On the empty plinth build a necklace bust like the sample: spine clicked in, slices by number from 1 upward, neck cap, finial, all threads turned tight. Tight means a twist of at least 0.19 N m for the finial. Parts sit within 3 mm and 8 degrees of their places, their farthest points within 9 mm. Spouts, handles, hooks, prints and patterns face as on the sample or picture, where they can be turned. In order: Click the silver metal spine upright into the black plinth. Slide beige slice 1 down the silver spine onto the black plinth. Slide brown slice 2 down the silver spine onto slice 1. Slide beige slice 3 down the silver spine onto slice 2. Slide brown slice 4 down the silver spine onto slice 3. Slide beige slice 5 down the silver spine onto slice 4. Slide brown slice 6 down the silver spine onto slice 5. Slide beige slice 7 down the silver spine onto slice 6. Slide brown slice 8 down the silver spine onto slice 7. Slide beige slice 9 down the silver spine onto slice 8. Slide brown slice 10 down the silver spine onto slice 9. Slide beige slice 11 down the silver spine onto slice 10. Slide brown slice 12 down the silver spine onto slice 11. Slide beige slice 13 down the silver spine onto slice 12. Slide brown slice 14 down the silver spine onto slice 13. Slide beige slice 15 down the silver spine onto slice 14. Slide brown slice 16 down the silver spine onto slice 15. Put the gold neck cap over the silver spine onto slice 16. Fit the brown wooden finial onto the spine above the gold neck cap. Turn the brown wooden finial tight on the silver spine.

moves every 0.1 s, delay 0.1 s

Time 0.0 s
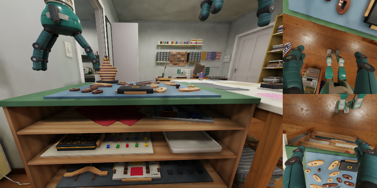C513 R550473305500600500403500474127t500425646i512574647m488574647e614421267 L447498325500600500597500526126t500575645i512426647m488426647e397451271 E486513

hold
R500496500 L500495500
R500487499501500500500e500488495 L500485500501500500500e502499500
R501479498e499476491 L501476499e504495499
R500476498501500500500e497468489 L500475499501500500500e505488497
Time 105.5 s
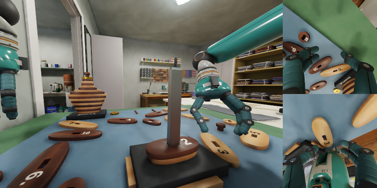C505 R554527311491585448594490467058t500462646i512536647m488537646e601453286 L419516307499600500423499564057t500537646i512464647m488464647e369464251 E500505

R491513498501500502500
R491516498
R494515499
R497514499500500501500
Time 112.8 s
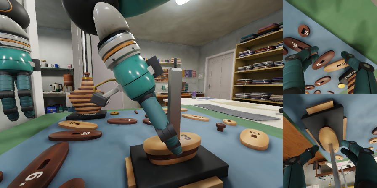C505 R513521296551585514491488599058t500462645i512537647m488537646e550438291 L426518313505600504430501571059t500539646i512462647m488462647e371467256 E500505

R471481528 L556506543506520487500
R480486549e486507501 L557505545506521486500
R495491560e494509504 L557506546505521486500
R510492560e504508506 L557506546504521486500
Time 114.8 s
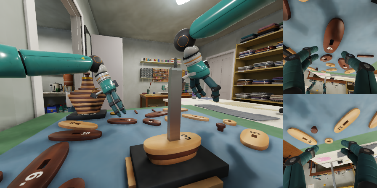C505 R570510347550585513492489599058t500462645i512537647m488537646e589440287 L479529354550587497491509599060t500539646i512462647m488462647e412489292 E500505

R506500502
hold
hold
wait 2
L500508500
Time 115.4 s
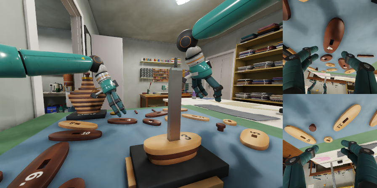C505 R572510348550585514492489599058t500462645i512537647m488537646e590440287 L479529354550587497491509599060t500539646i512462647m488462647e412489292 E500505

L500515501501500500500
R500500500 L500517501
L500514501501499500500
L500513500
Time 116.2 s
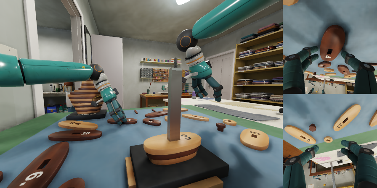C505 R572510347550585514492489599058t500462645i512537647m488537646e590440287 L479538355550587499490507599060t500539646i512462647m488462647e412493292 E500505

L500502500498500500500t500496500i500504500m500504500
L500501500t500488500i500512500m500512500
L500501500498501501500t500488500i500512500m500512500
L500502499t500498500i500501500m500501500
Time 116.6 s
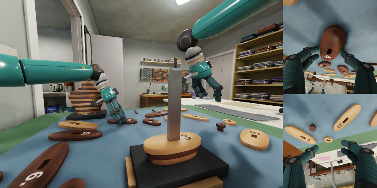C505 R572510348550585514492489599058t500462645i512537647m488537646e590440287 L479538355550587498490508599054t500537646i512466647m488466647e412493292 E500505

L500502499499500500500t500498498i500500499m500499499
Lt500495498i500503499m500500499
L500502499
Lt500493499i500506499m500504499
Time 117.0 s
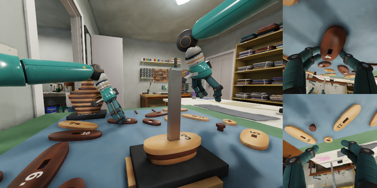C505 R572510348550585514492489599058t500462645i512537647m488537646e590440287 L479538355550587497490509599048t500533645i512468646m488470646e413493292 E500505

L500501499t500493499i500507499
L500499499m500503500
L500495499
L501483499i500508499m500502500
L502470497
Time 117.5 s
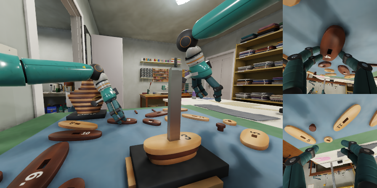C505 R572510348550585514492489599058t500462645i512537647m488537646e590440287 L479537355550587497490509599044t500531645i512468646m488474646e413492292 E500505

L508458488500498500500
L514451478500496500500
L520448468499495500500
L523449463499494500500
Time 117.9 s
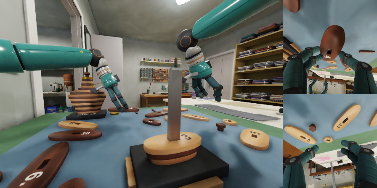C505 R572510347550585514492489599058t500462645i512537647m488537646e590440286 L482521350550587499487509599043t500531645i512468647m488475645e410485292 E500505

L525449462500494500500
L524449462500494500500
L524449462499493500500
L525449461499493500500
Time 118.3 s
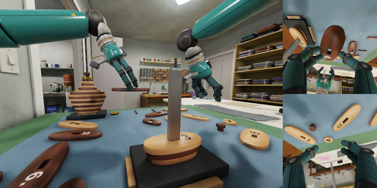C505 R572510348550585514492489599058t500462645i512537647m488537646e590440286 L493499334550587504478508597043t500531645i512468647m488475645e407475291 E500505

L527453458499494500500
L529460455499494500500
L532474451500493500500
L533489449500493499500
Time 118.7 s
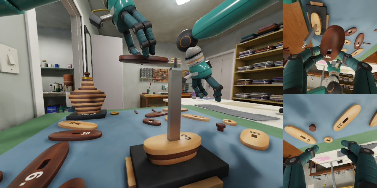C505 R572510348550585514492489599058t500462645i512537647m488537646e590440287 L504479316549587508469509595043t500531645i512468647m488475645e413462293 E500505

L527506458500495499500
L518516471499497500500
L509514486
L503507496
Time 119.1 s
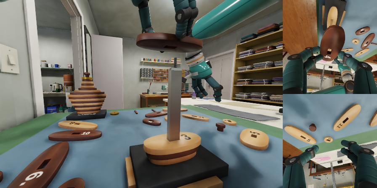C505 R572510348550585514492489599058t500462645i512537647m488537646e590440287 L516479299548587512461509592043t500531645i512468647m488475645e419458294 E500505

hold
hold
Li500510498
hold
L500501500
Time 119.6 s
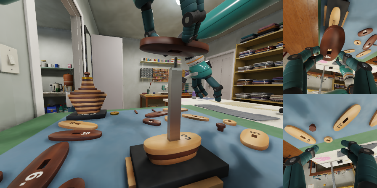C505 R572510348550585514492489599058t500462645i512537647m488537646e590440287 L517481297548587512461509592043t500531645i512468647m488475645e420459295 E500505

L501505501499499499500
L501509502499498499500
L501514502
L501517501
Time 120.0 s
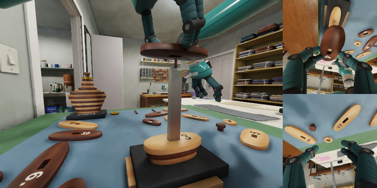C505 R572510348550585514492489599058t500462645i512537647m488537646e590440286 L517483298549586512460510591043t500531645i512468646m488475645e420460295 E500505

L500518500
L500519499
L500526500
L500535500
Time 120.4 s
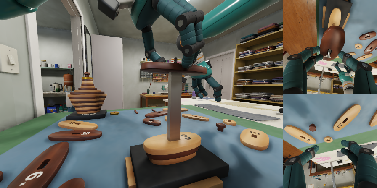C505 R572510347550585514492489599058t500462645i512537647m488537646e590440287 L517492298549586512460510591043t500531645i512468646m488475645e418464295 E500505

L499544500
L500550500
L500549500
L500544500
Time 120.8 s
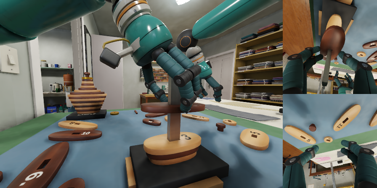C505 R572510348550585514492489599058t500462645i512537647m488537646e590440287 L517511298549587512460510591043t500531645i512468646m488475645e416475295 E500505

L500533500
L500521500t500495500i500507499
L500510500t500498500i500502500
Lt500501500i500499500m500499500
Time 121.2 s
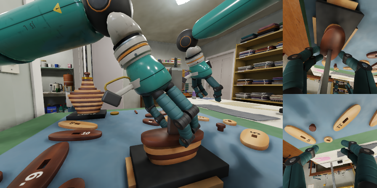C505 R572510347550585514492489599058t500462645i512537647m488537646e590440286 L517524298549587512460510591043t500532645i512468647m488475645e415485294 E500505

Lt500502500i500498500m500498500
Lt500504500i500497500m500496500
Lt500504500i500496500m500495500
Lt500505500i500495500m500490501
Lt500504500i500497500m500491501
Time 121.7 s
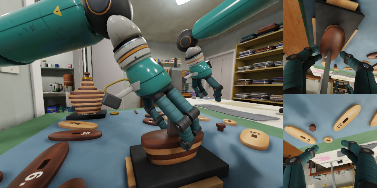C505 R572510348550585514492489599058t500462645i512537647m488537646e590440286 L517524298549587512460510591051t500536645i512464647m488471646e415485294 E500505

Lm500493501
hold
Lm500498500
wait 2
R507504489500495500500t500497500i500503500m500503500 L489493497
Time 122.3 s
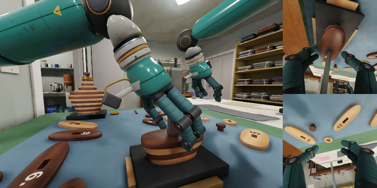C505 R572510348550585514492489599058t500462645i512537647m488537646e590440287 L517524298549587512460510591060t500539645i512462647m488462647e415485294 E500505

R515508477500490499500 L476485494
R523512463500486499500 L466480491499500501500
R528516454499483500500e547497465 L460481489499501503500
R531520451499481500500e549501459 L450485486498502507500
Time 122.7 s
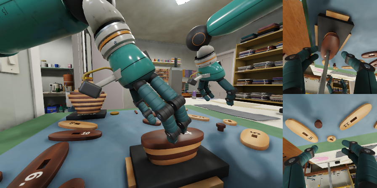C505 R577514339549585520479489597063t500460645i512539647m488539646e601439280 L509519296548587512459510591060t500539645i512462647m488462647e407482291 E500505

R529523453499482500500 L442491483497503512500e461476475
R522525463499486499500 L437494482497504515500e463475472
R514524477499491499500 L438495483497504515500e466477469
R506518489499496500500 L446498485497503514500
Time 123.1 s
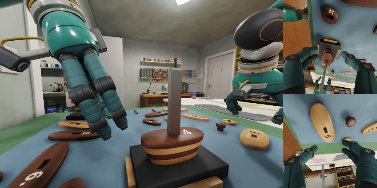C505 R589523321543585532455490589064t500459645i512540647m488539646e619441264 L484514289535593508462507592060t500539645i512462647m488462647e390472280 E500505

R501507497 L456497489498503511500
L469499491498502508500
L479499494498501506500
L486499496499501505500
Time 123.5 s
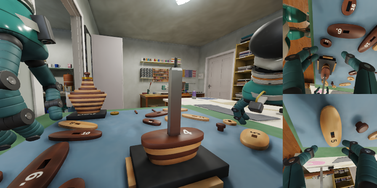C505 R591528318542585532452490587064t500459645i512540647m488539646e621444263 L465513283521598503465504593060t500539645i512462647m488462647e380466269 E500505

R500500501 L490499497
L494500499
L498500500500500501500
hold
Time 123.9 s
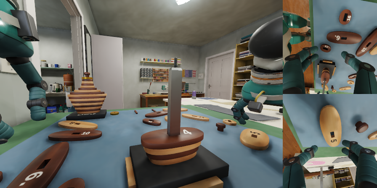C505 R591528318542585532452491587064t500459645i512540647m488539646e621443263 L460513282516599502465503594060t500539645i512462647m488462647e378465266 E500505

hold
R497507503499500499500
R494513506498500498500
R494515506
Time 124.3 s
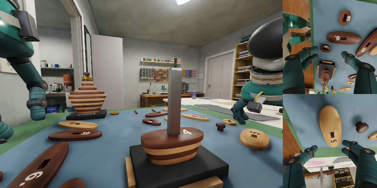C505 R590529318542585532452491587064t500459645i512540647m488539646e620444264 L460512282515599503465503594060t500539645i512462647m488462647e378465267 E500505

R496514504499501500500
R498513501
R499511500
R500507500
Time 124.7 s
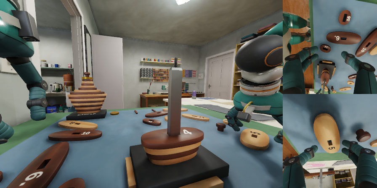C505 R589535320544585530453493588064t500459645i512540647m488539646e617446270 L460512282515599502465503594060t500539645i512462647m488462647e378465267 E500505

hold
hold
R500501499501499501500t500508500i500492500m500492500
Rt500512500i500488500m500488500
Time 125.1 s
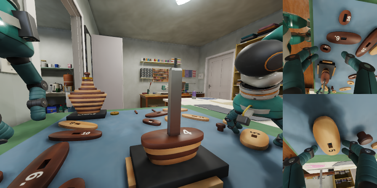C505 R589537320544585530453493588064t500459645i512539647m488539646e617447270 L460513282516599503465503594060t500539645i512462647m488462647e379465267 E500505

R500501500501500501500t500512500i500488500m500488500 L500500500
R500502501t500511500i500501500m500495500
Rt500501500i500499500m500501500
Rt500505499i500496499m500499500
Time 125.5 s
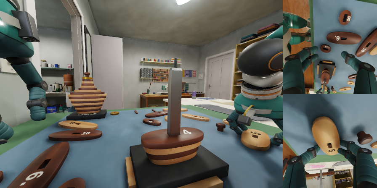C505 R589537320543585531452492588049t500466646i512534647m488528647e617447270 L460513282516599503465503594060t500539645i512462647m488462647e379465267 E500505

Rt500507498i500491498m500496499
hold
R500501501t500508499
R500499501t500508499
R501496500i500492499m500499500
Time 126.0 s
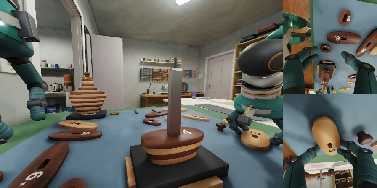C505 R589537320543585531452492588046t500466645i512533647m488525646e617447270 L460513282516599502465503594060t500539645i512462647m488462647e378465267 E500505

R504484496i500491499m500499500
R505470491
R493458487501503500500
R477451485500505500500e491477495
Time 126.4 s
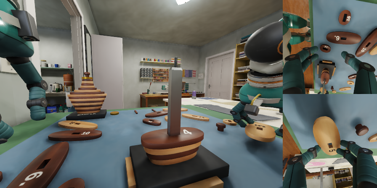C505 R590528317542585531453491588045t500468645i512534647m488524646e620445265 L460512282516599503465503594060t500539645i512462647m488462647e378465267 E500505

R462449487500507499500e477471508
R453449488500508499500e468469515
R450450487499508500500e462468515
R449449487499508500500
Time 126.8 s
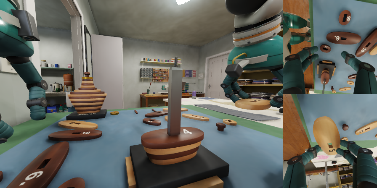C505 R573506311546585528462491592045t500468645i512534647m488524646e613434266 L460512282515599503465503594060t500539645i512462647m488462647e378465267 E500505

R449451487500508500500
R448450488500509500500
R447453487500509500500e450472504
R444459486500508500500e446474502
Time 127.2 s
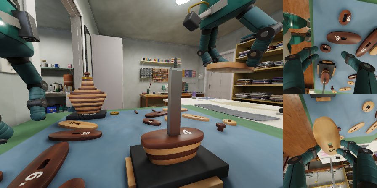C505 R551484305548585522473491596045t500468645i512534647m488524646e595421270 L460513282515599502465503594060t500539645i512462647m488462647e378465267 E500505

R439473485500508500500e441481504
R437488485499508500500e438488506
R449505487499506500500
R464515491500504500500
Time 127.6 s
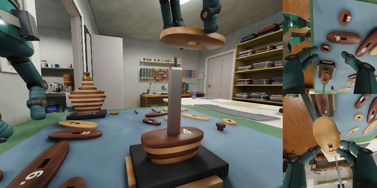C505 R525475299551585515485491598045t500468645i512534647m488524646e570412272 L460512282515599503465503594060t500539645i512462647m488462647e379465267 E500505

R482516495
R495508499
R501502500500500501500
hold
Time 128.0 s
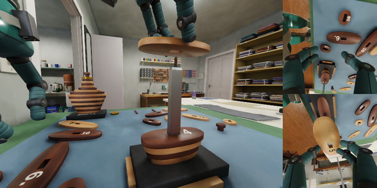C505 R518479297551585514487491599045t500468645i512534647m488524646e559413274 L460512282515599502465503594060t500539645i512462647m488462647e378465267 E500505

hold
hold
R500504499
R499509498500501500500
R499514499
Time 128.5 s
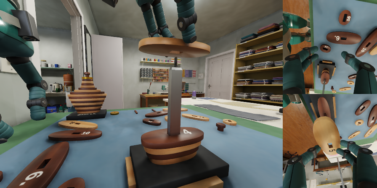C505 R519480297551585514487491599045t500468645i512534647m488524646e560413275 L460512282516599503465503594060t500539645i512462647m488462647e378465267 E500505

R500517499
R500518500
R500518500
R500523500
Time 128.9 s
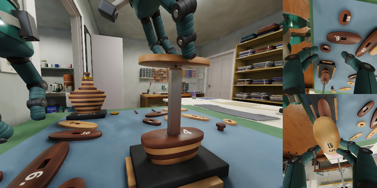C505 R518487296551585514488491599045t500468645i512534647m488524646e558416277 L460512282515599502465503594060t500539645i512462647m488462647e378465267 E500505

R500531499e494509508
R500541499e492513511
R500546499500500501500e490519514
R500547499e490521515
